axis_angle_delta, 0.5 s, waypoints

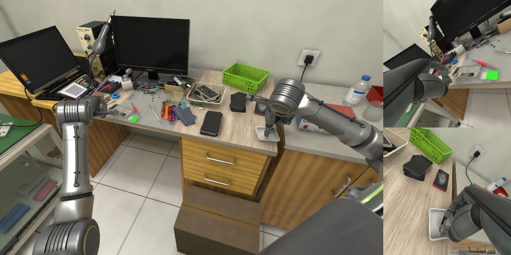R 466 -565 786, 0 1 -100, 49 -87 -1, 12, tips 18 35 148, 18 76 149, 8 54 75, -12 51 66, -26 50 61. L 829 -8 792, 33 -6 -94, -93 17 -34, 0, tips 39 -93 112, 34 -130 144, 6 -48 76, -12 -45 70, -26 -44 65. Camera 129 -43 1283, 66 -35 -67, -48 -88 0

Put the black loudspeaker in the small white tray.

right position: 0.0 0.0 -1.1; rotation: -0.53 -0.76 0.39 0.1; gripper: 0.0; thumb: 0.0 0.1 -0.1; index: 0.0 -0.1 0.0; middle: 0.0 -0.2 0.8; ring: 0.0 -0.3 0.7; little: 0.1 -0.2 0.6
left position: 0.0 0.0 0.0; rotation: -0.40 0.92 -0.04 0.3; thumb: 0.0 0.0 0.0; index: 0.0 0.0 0.0; middle: 0.0 0.0 -0.1; ring: 0.0 -0.1 0.0; little: 0.0 0.0 0.0
